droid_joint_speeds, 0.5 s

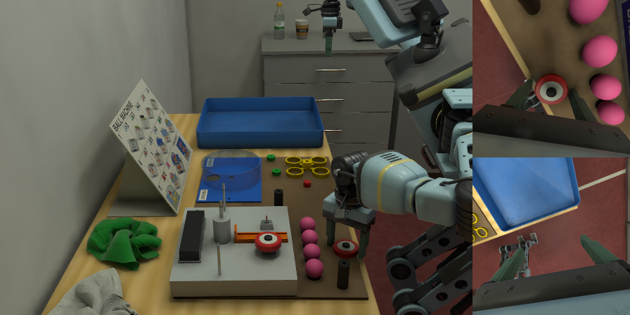R joints 39 119 8 103 122 -98 15, 380 -486 294, 0 0 -100, 0 -100 0, 110. L joints 119 87 -98 139 82 -83 -67, 330 359 23, 0 0 -100, 87 -50 0, 71. Torso joints 347. Base. Camera 413 1374 728, 15 -89 -42, -99 -16 -3

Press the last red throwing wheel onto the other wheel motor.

[0.00, 0.00, 0.00, 0.00, 0.00, 0.00, 0.00, 0.00, 0.02, 0.00, 0.03, 0.00, 0.04, -0.03, 0.00, 0.55, 0.000, 0.000, 0.000, 0.000]
